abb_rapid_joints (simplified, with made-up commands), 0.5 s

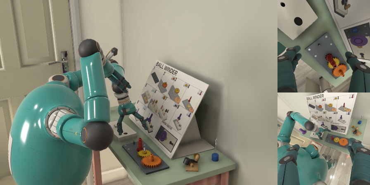R joints 66 97 21 126 -42 88 -40, 222 -197 1336, 44 60 -67, 55 -77 -32, 126, tips 0 -75 146, 12 74 147, -12 74 147. L joints 98 46 -74 127 -98 83 72, 358 26 994, 23 -11 -97, 84 -49 25, 120, tips 0 68 146, 12 -69 147, -12 -69 147. Torso joints 481. Base. Camera -34 -1433 1722, 27 90 -33, 96 -29 -3
T_ROB_R: MoveAbsJ [66.1,96.9,20.7,125.8,-42.2,88.0,-40.4], v10, fine, tool0;
T_ROB_R: g_MoveTo 126.1;
T_ROB_R: Set_thumb [0.0,-74.9,145.6];
T_ROB_R: Set_index [11.5,73.6,146.7];
T_ROB_R: Set_middle [-11.5,73.6,146.7];
T_ROB_L: MoveAbsJ [97.6,46.5,-73.7,126.7,-98.1,82.7,71.9], v10, fine, tool0;
T_ROB_L: g_MoveTo 119.6;
T_ROB_L: Set_thumb [0.0,67.7,146.3];
T_ROB_L: Set_index [11.5,-69.0,146.6];
T_ROB_L: Set_middle [-11.5,-69.0,146.8];
Set_torso [481.2];
Set_base [0.0,0.0,0.0];

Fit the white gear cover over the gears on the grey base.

T_ROB_R: MoveAbsJ [66.2,97.0,20.7,125.8,-42.1,88.0,-40.4], v10, fine, tool0;
T_ROB_L: MoveAbsJ [90.0,64.1,-71.2,139.1,-100.7,79.9,86.4], v200, fine, tool0;
T_ROB_L: g_MoveTo 126.1;
T_ROB_L: Set_thumb [0.0,75.6,145.1];
T_ROB_L: Set_index [11.5,-74.2,146.6];
T_ROB_L: Set_middle [-11.5,-73.8,146.8];
Set_base [-0.1,-0.1,0.0];
